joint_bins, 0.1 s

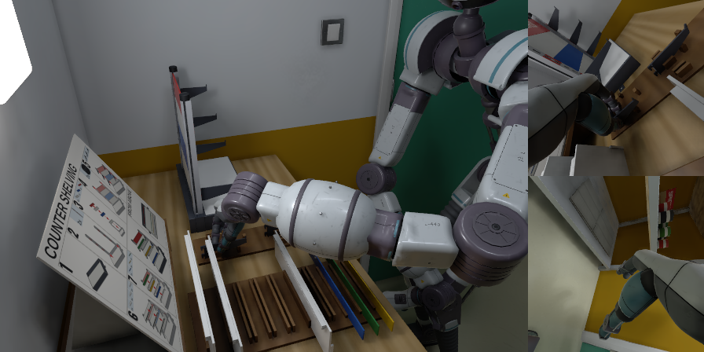R joints 50 0 -123 67 9 -109 109, 234 -2 364, -10 -67 -73, 98 -18 3, 119, tips 21 -14 152, 30 130 154, 6 130 154. L joints 84 46 -60 85 94 -57 -65, 832 197 895, 32 -5 -95, -10 99 -8, 0, tips 21 -47 153, 34 -67 155, 9 -68 154. Torso joints 454. Base. Camera 838 1021 1534, -13 -87 -48, -99 16 -3

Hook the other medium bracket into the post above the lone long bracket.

128 128 128 128 128 128 128 255 128 128 128 128 128 128 128 128 128 128 128 128 128 128 128 128 0 129 120 124 127 132 126 128 131 126 128 128 128 128
